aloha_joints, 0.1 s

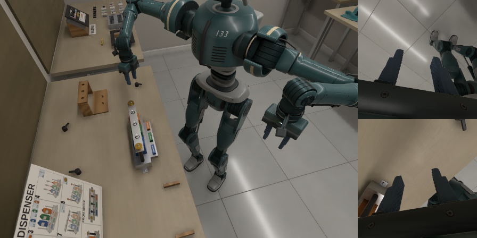R joints 39 90 -57 131 79 -77 111, 296 -358 975, -1 0 -100, -93 -36 0, 46. L joints 119 104 -102 132 -83 107 -150, 260 408 1110, -1 0 -100, 0 -100 0, 46. Torso joints 485. Base. Camera 771 486 1687, -47 -48 -74, -70 71 -2
[2.083, 1.815, -1.779, 2.307, -1.456, 1.868, -2.623, 0.41, 0.687, 1.576, -0.990, 2.286, 1.378, -1.344, 1.931, 0.42, 0.485, 0.000, 0.000, 0.000]

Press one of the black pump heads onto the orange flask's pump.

[2.082, 1.813, -1.780, 2.307, -1.457, 1.868, -2.622, 0.41, 0.587, 1.808, -1.112, 2.276, 1.388, -1.060, 1.680, 0.42, 0.485, 0.000, 0.000, 0.000]
